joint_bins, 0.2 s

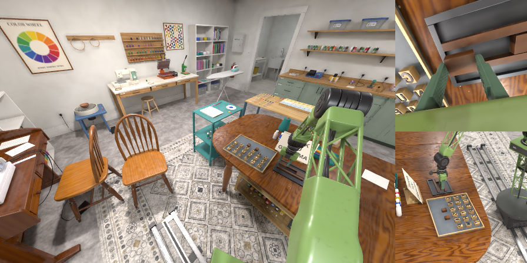R joints 9 57 92 0 31 13, 930 -143 47, 0 0 -100, -37 -93 0, 51. Torso joints 702. Base. Camera 21 228 879, 75 31 -59, 38 -93 0

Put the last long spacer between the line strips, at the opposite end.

128 131 127 128 126 128 93 128 128 128 128
